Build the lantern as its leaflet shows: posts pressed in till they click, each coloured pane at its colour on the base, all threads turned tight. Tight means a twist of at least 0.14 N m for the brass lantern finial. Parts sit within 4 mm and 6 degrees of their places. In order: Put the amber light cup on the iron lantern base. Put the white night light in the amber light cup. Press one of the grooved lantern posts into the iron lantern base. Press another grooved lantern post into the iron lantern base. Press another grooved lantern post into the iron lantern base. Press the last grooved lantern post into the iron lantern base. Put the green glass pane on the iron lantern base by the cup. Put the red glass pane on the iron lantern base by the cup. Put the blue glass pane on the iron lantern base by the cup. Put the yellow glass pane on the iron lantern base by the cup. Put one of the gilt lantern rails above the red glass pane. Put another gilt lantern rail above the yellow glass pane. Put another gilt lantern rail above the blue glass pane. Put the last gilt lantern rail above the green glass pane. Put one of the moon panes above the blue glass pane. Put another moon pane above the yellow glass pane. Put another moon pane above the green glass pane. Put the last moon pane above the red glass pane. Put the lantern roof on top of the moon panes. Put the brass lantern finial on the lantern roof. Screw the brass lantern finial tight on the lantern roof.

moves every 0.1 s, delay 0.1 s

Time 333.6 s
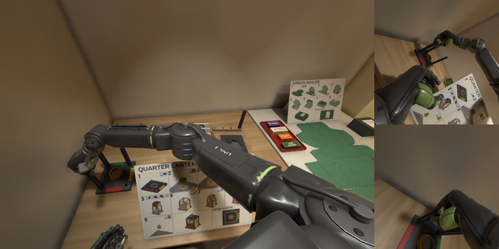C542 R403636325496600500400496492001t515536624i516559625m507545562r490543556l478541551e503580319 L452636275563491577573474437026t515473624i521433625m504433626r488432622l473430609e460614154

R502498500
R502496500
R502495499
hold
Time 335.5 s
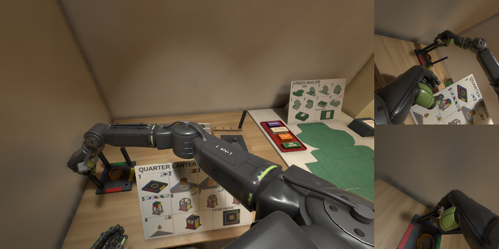C542 R404636324497600500400497492008t515531624i515564626m507545563r490543556l478541551e504580319 L452636274563491577573474437026t515473624i521433625m504433626r488432622l473430609e461614153

Ri500503500m500499504r500499504l501499506
Rm499499508r500499507
Rl501499504
R502495500m500500505r500499504l500500502
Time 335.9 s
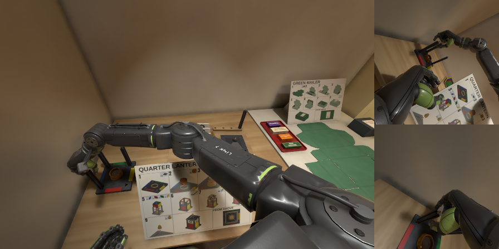C542 R404636325497600499400497492019t515523624i515571625m507544569r490541561l479539557e504580319 L452636274563491577573474437026t515473624i521433625m504433626r488432622l473430609e461614153

R502486500
R501476500r500500501
R501467499
R508465503500502500500
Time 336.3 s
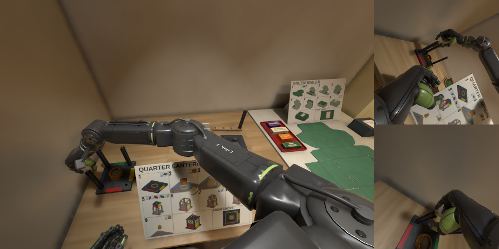C542 R404631325497600500400497492019t515523624i515571626m507544574r490540565l479539559e504577320 L452636274563491577573474437026t515473624i521433625m504433626r488432622l473430609e461614153

R523472511500505500500
R537482519499509500500e536490524
R544490523499511500500e544491524
R547496524500511500500
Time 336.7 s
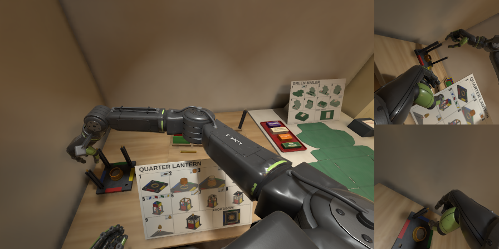C542 R413619329497600500400497500019t515523624i515570626m507544574r490540566l479539559e514572327 L452636274563491577573474437026t515473624i521433625m504433626r488432622l473430609e462614154

R547498524500511499500
R546498523499512499500
R546499524499512500500
R547499524500511500500e544495507
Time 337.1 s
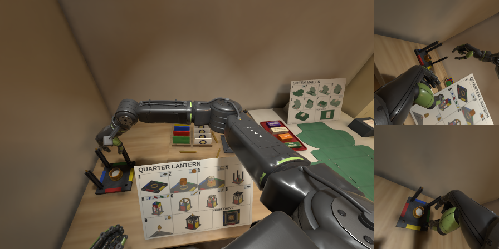C542 R430618338497600500401497515019t515523624i515570626m507544574r490540566l479539559e534570334 L452636274563491577573474437026t515473624i521433625m504433626r488432622l473430609e461614153

R547498524500511499500e542494504
R547498524500512499500e540496501
R546498524499512499500
R546499524499512499500
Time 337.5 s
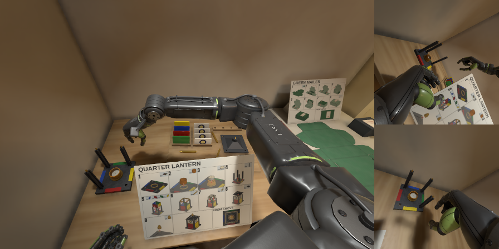C542 R453617350497600500406497535019t515523624i515570626m507544574r490540566l479539559e554569336 L452636274563491577573474437026t515473624i521433625m504433626r488432622l473430609e461614153

R546498524500511500500
R546498524500511500500
R546498524500512499500
R545498524500512499500e532494490
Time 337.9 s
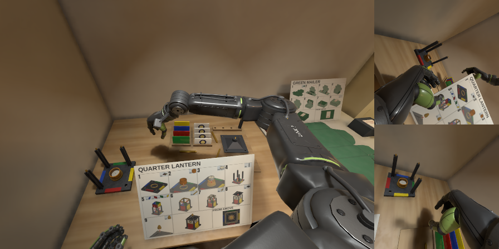C542 R471617359497600500413498549019t515523624i515570626m507544574r490540566l479539559e571568333 L452636274563491577573474437026t515473624i521433625m504433626r488432622l473430609e461614153

R546498525500512499500e533493488
R546498524500512500500e531494487
R545498524500512500500
R545498524500511499500
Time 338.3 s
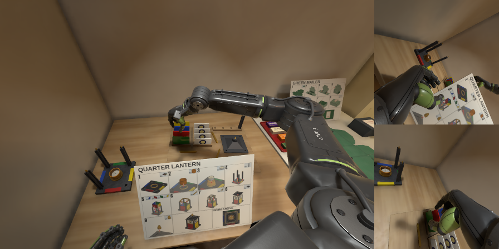C542 R494617371498600500425498566019t515523624i515570626m507544574r490540566l479539559e585566327 L452636274563491577573474437026t515473624i521433625m504433626r488432622l473430609e460614153

R546498524500511499500
R545498524500512500500
R545498524500512500500
R545498524500512499500
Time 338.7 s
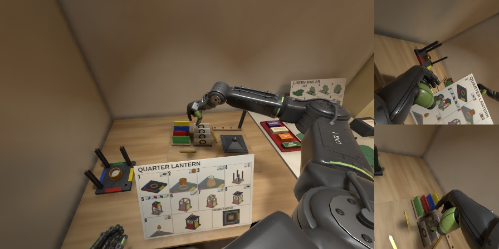C542 R515616382498600500438498578019t515523624i515570626m507544574r490540566l479539559e595565321 L452636274563491577573474437026t515473624i521433625m504433626r488432622l473430609e460614153

R546498524500512499500
R545498523500512500500
R544498524500512500500e509495493
R544498524500512499500e506495495
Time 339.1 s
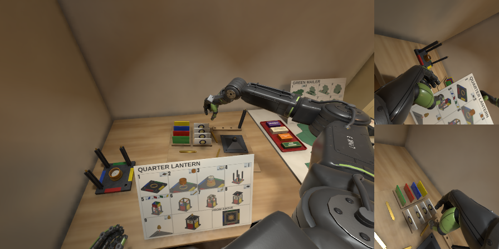C542 R535616392499600500453499588019t515523624i515570626m507544574r490540566l479539559e601564316 L452636274563491577573474437026t515473624i521433625m504433626r488432622l473430609e460614153

R545497524500512499500e504497497
R545499524500511499500
R545498524500511500500
R545498524500512500500
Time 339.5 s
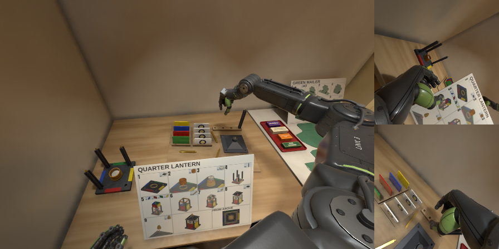C542 R553616402499600500467500595019t515523624i515570626m507544574r490540566l479539559e602563315 L452636274563491577573474437026t515473624i521433625m504433626r488432622l473430609e460614153

R545498524500512499500
R544498524501512499500
R544498523501512499500
R541500522500511499500
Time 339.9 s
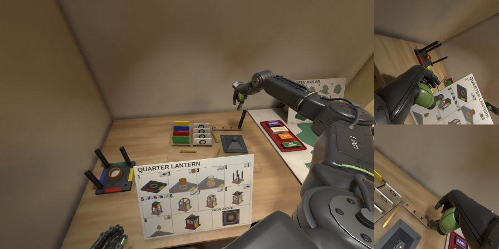C542 R573615412499600500485500599019t515523624i515570626m507544574r490540566l479539559e600564317 L452636274563491577573474437026t515473624i521433625m504433626r488432622l473430609e460614153

R534502518500509499500
R525506513501507499500
R513510508501504500500
R504510503
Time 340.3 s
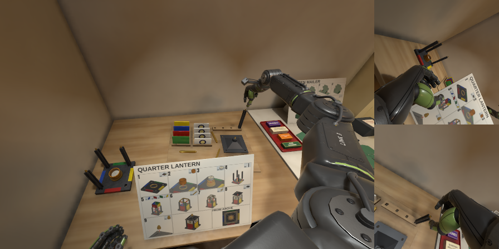C542 R590616421500600499500501600019t515523624i515570626m507544574r490540566l479539559e594565321 L452636274563491577573474437026t515473624i521433625m504433626r488432622l473430609e460614153

R500505500
hold
hold
hold
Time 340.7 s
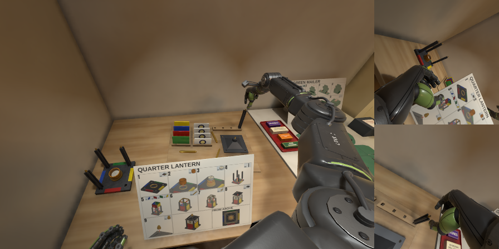C542 R593620422499600500502500600019t515523624i515570626m507544574r490540566l479539559e592566323 L452636274563491577573474437026t515473624i521433625m504433626r488432622l473430609e460614153

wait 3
R498498499
R497498499
hold
hold
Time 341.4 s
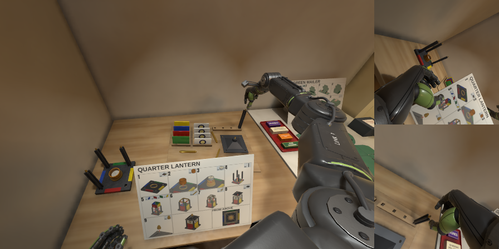C542 R592620422500600500502500600019t515523624i515570626m507544574r490540566l479539559e592566323 L452636274563491577573474437026t515473624i521433625m504433626r488432622l473430609e460614153

hold
R500505499
R501512499500500499500
R500516499
